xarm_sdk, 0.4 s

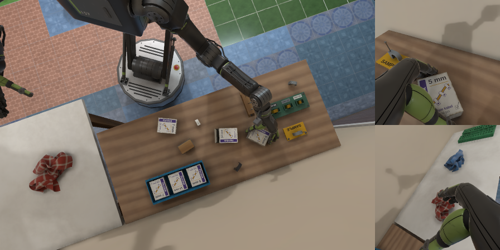R 470 -137 327, 52 69 -50, 74 -66 -13, 96, tips 15 -12 123, 21 106 124, 4 106 125, -13 107 122, -28 104 102. L 326 729 25, 52 -9 -85, -15 -99 1, 96, tips 16 12 123, 21 -102 125, 4 -107 125, -12 -107 121, -27 -103 103. Base. Camera 430 421 974, -7 -2 -100, -27 96 0
right.set_servo_cartesian([470.1, -137.0, 326.6, -165.0, -58.9, 35.7])
right.set_gripper_position(850)
right.move_thumb(14.9, -12.0, 123.1)
right.move_index(21.1, 105.7, 124.2)
right.move_middle(3.9, 106.3, 125.3)
right.move_ring(-12.5, 106.7, 121.6)
right.move_little(-28.2, 104.4, 102.2)
left.set_servo_cartesian([325.8, 729.0, 24.8, 179.5, -31.8, -8.6])
left.set_gripper_position(850)
left.move_thumb(15.5, 12.2, 122.6)
left.move_index(20.9, -102.1, 125.4)
left.move_middle(4.1, -107.0, 124.8)
left.move_ring(-12.3, -107.5, 121.2)
left.move_little(-27.4, -103.0, 102.9)
base.move(0.0, 0.0, 0.0)

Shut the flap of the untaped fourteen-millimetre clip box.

right.set_servo_cartesian([470.1, -137.0, 326.6, -164.9, -58.8, 35.6])
left.set_servo_cartesian([326.0, 729.5, 49.3, 179.6, -31.9, -8.6])
left.move_thumb(15.4, 17.8, 120.4)
left.move_index(20.9, -110.6, 121.5)
left.move_middle(4.1, -110.9, 122.6)
left.move_ring(-12.4, -111.8, 119.0)
left.move_little(-27.9, -106.9, 100.5)
